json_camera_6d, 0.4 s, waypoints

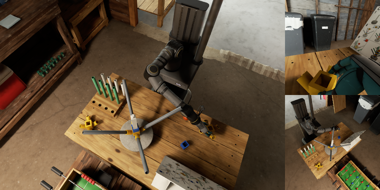R 420 216 1151, 64 22 74, 27 83 -49, 39, tips 14 12 105, 18 64 106, 3 64 107. Base. Camera 1918, -3 -50 -87
{"arm": {"position": [0.420, 0.216, 1.151], "rotation": [0.719, -0.513, -0.469, 0.271, 0.829, -0.489], "gripper": 0.039, "thumb": [0.014, 0.012, 0.105], "index": [0.018, 0.064, 0.106], "middle": [0.003, 0.064, 0.107]}, "base": [0.000, 0.000, 0.000]}

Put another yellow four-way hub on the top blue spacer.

{"arm": {"position": [0.382, 0.129, 1.027], "rotation": [0.800, -0.252, -0.544, -0.053, 0.874, -0.483], "gripper": 0.025, "thumb": [0.014, 0.025, 0.104], "index": [0.018, 0.059, 0.105], "middle": [0.003, 0.056, 0.105]}, "base": [0.000, 0.000, 0.000]}
